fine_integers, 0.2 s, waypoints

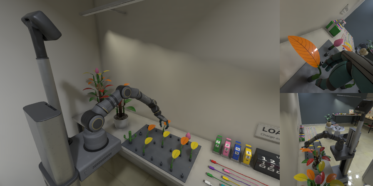R 569 -190 75, 1 0 -100, 1 -100 0, 30, tips 13 18 105, 20 61 106, 6 61 105. Base. Camera -283 -624 715, 74 59 -34, 62 -78 -2
56928,-18955,7500,31393,154,81,3034,1269,1762,10458,1981,6057,10551,558,6055,10499,0,0,0

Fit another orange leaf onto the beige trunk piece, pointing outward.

56902,-18831,7558,31392,160,81,3047,1287,1787,10456,1991,6046,10522,556,6078,10538,-2,-4,-1
